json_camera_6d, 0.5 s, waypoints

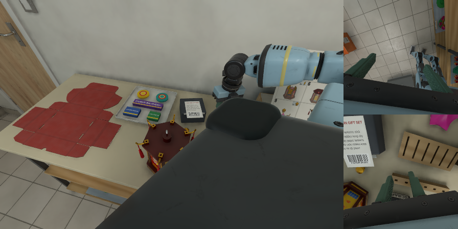R 223 -20 685, 0 70 72, 97 -17 17, 36. L -434 326 30, -1 69 72, 71 -51 49, 110. Base. Head -45 46. Camera 1394, 0 -69 -72
{"right": {"position": [0.223, -0.020, 0.685], "rotation": [-0.237, -0.698, 0.676, 0.971, -0.169, 0.166], "gripper": 0.036}, "left": {"position": [-0.434, 0.326, 0.030], "rotation": [-0.708, -0.514, 0.484, 0.706, -0.510, 0.491], "gripper": 0.110}, "base": [0.000, 0.000, 0.000], "head": [-0.785, 0.809]}

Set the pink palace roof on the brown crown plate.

{"right": {"position": [0.340, -0.097, 0.821], "rotation": [-0.246, -0.698, 0.673, 0.969, -0.174, 0.174], "gripper": 0.036}, "left": {"position": [-0.434, 0.326, 0.030], "rotation": [-0.708, -0.514, 0.484, 0.706, -0.509, 0.491], "gripper": 0.110}, "base": [0.000, 0.000, 0.000], "head": [-0.784, 0.809]}
